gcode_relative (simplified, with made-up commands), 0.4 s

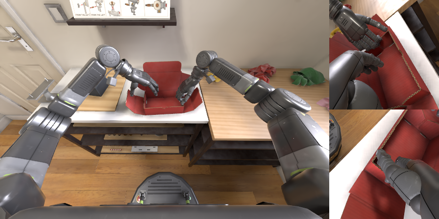R 530 -146 59, -4 -31 -95, -10 95 -31, 0, tips 64 95 79, 23 80 105, 5 85 112, -13 78 106, -31 68 91. L 502 99 131, 7 4 -100, -10 99 3, 96, tips 15 12 123, 21 -105 124, 4 -106 125, -12 -107 122, -27 -103 103. Base. Camera 102 0 537, 60 0 -80, -1 -100 0

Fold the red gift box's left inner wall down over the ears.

T2 G91 G1 X3.8 Y28.1 Z10.7 A-4.5 B1.6 C0.0 S68.8
T2 M100 (thumb) 0.0 -19.7 1.1
T2 M100 (index) -0.1 17.5 1.2
T2 M100 (middle) 0.0 14.4 0.4
T2 M100 (ring) 0.0 13.6 0.2
T2 M100 (little) 0.2 10.6 5.5
